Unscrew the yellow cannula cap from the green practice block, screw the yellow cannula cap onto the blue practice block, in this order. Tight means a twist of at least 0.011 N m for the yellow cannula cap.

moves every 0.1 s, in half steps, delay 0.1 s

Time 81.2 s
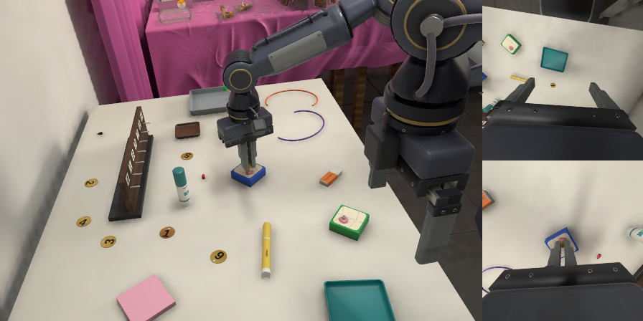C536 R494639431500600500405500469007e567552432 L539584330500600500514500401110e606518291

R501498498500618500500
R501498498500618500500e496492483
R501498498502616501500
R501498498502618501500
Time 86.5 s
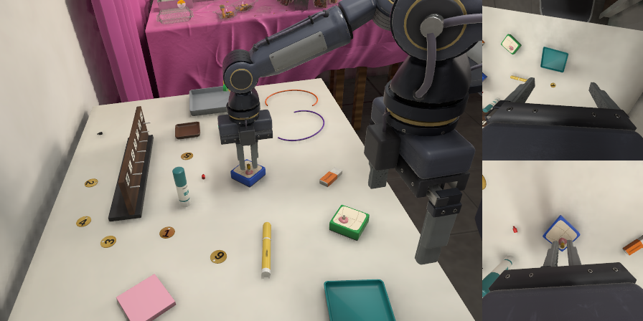C536 R494639431500600500599500510017e568553435 L539585330500600500514500401110e606518291

hold
R503498500500502500497
hold
R503498500502500501497
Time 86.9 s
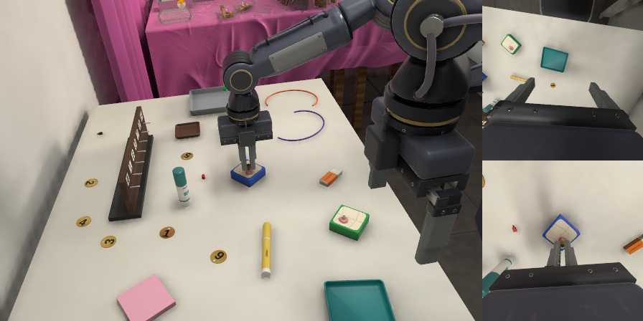C536 R494639430500600499600500509008e568553435 L539585330500600500514500401110e606518291

hold
hold
R501498498500508500500
R501498498500546500500e497502497
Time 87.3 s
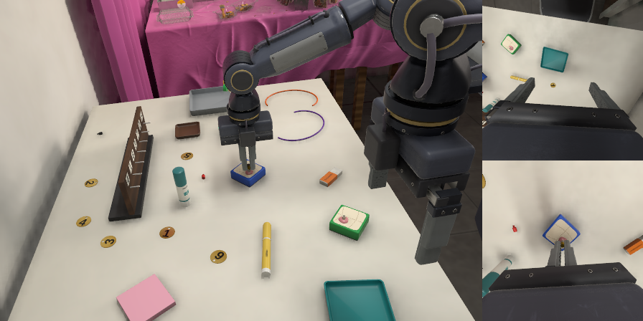C536 R494639430500600500600500509007e568553435 L539585330500600500514500401110e606518291

R501498498500588500500
R501498498500614500500
R503498500500618500500
R503498500500614500500
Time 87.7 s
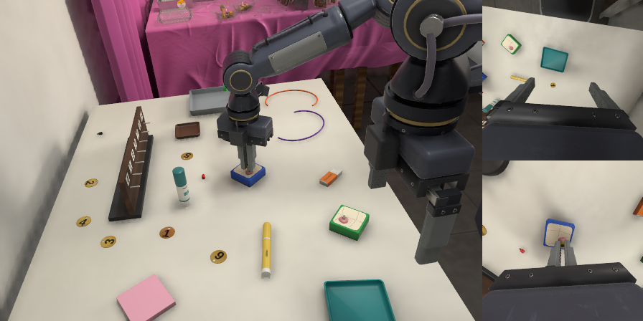C536 R494639430500600500580500441007e567551432 L539585330500600500514500401110e606518291

R504498498500616500500
R504498498500616500500
R504498498500618500500
R503498497500616500500
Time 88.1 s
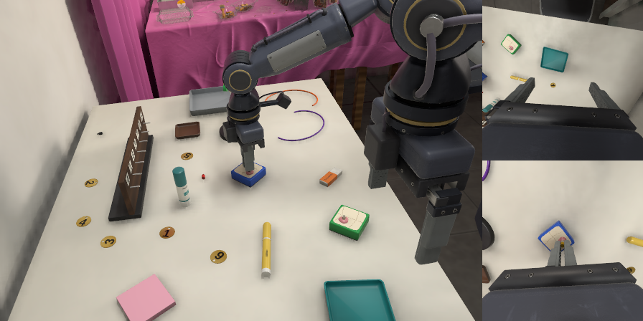C536 R494639431499600500520500402007e566549428 L539585330500600500514500401110e606518291

R501498498500616500500e493498483
R501498498500616500500
R501498498500616500500
R503498497500618500500
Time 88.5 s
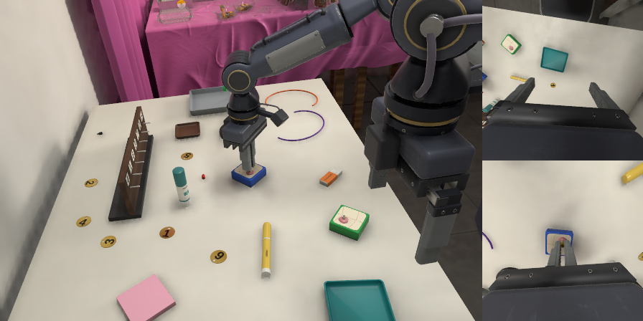C536 R494639431500600500432500427007e565547423 L539584331500600500514500401110e606518291

R501498496499614502500
R501498498499618502500
R501498498500618500500
R501498498500618500500
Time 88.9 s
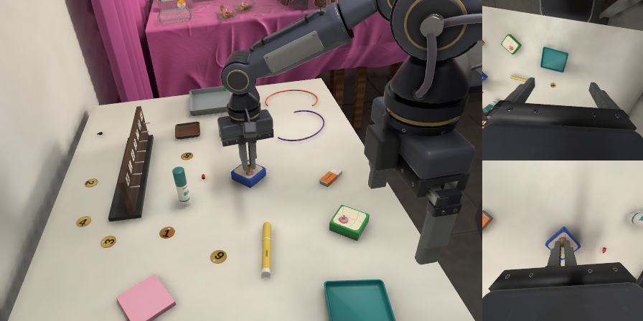C536 R494639431500600499400500490007e564546419 L539584330500600500514500401110e606518291

R501498498500618500500
R501498498500618500500
R500498500502616501500
R500498500502618501500e493500478
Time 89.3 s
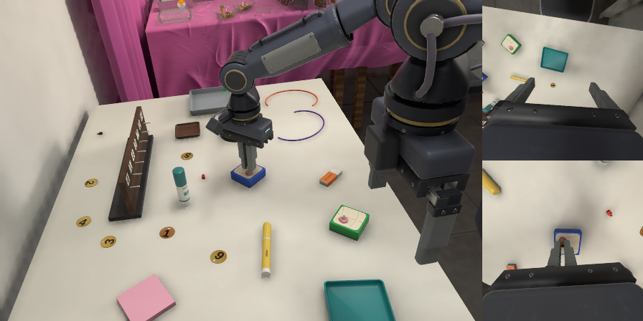C536 R494639430500600499427501568007e562546414 L539585330500600500514500401110e606518291

R502496501500608500510
R503496500500570500500
hold
hold
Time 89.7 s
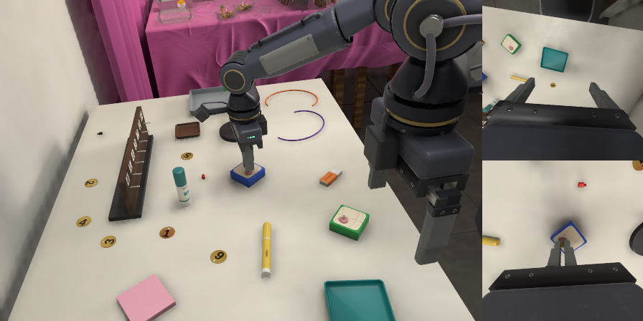C536 R494639431500600500480500598007e561546410 L539585330500600500514500401110e606518291

hold
hold
hold
hold
hold
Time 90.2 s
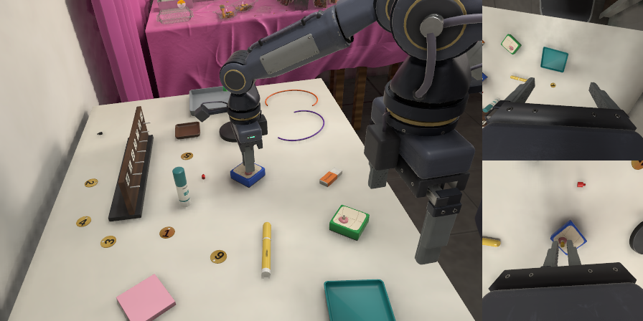C536 R494639430500600500480500598017e561545410 L539584330500600500514500401110e606518291

hold
R503500500500494500500
R503500500500454500500
R501498498500412500500
R501496498500388500500
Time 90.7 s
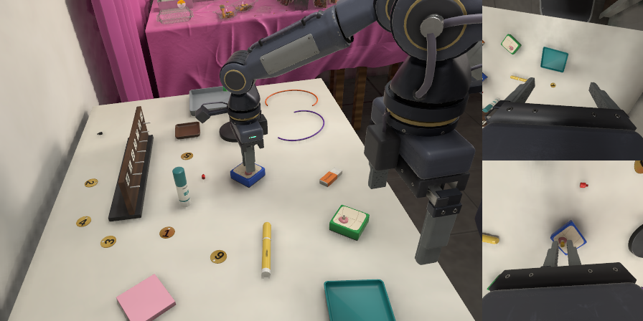C536 R494639431500600500459500591017e562545412 L539585330500600500514500401110e606518291

R501498498500384500500
R501498498500382500500
R501498498500382500500
R501498498500382500500
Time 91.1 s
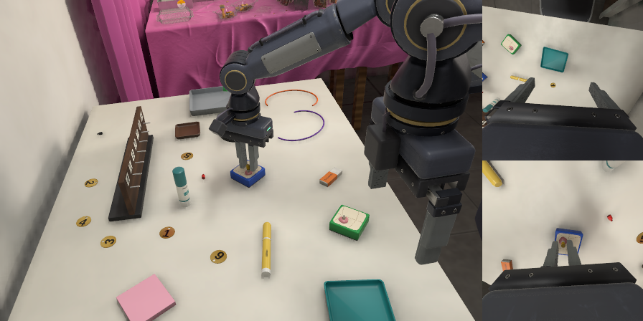C536 R494639430500600500409500542017e563546415 L539585330500600500514500401110e606518291

R501498498500382500500
R503496500500386500500
R504496498500382500500
R503498497500384500500e506510529
